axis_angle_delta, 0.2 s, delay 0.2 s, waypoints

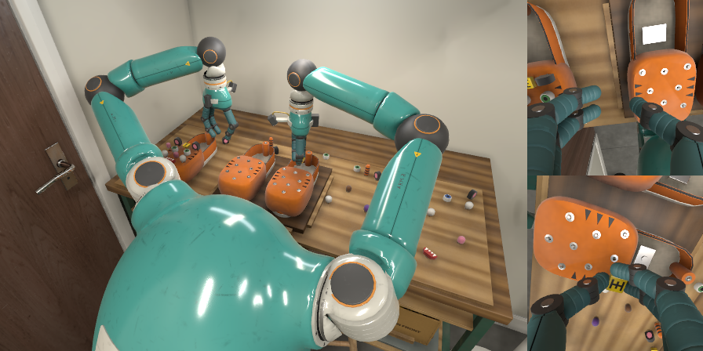R 433 79 153, 0 0 -100, 85 53 0, 6, tips 0 -14 144, 12 3 145, -12 15 147. L 378 311 183, -1 0 -100, 1 -100 0, 30, tips 0 24 145, 12 -23 146, -12 -23 146. Base. Camera -213 -284 678, 62 47 -62, 58 -81 -3

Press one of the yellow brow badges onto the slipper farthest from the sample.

right position: -0.6 0.6 -0.8; rotation: 0.43 -0.33 0.84 0.3; gripper: 0.0; thumb: 0.0 1.3 -0.6; index: 0.0 -0.2 -0.1; middle: 0.0 -1.7 -0.7
left position: 0.0 0.0 0.0; rotation: -0.74 0.15 0.66 0.7; gripper: 3.0; thumb: 0.0 0.0 0.1; index: 0.0 0.0 -0.1; middle: 0.0 0.0 -0.1
base: -0.1 0.0 0.0
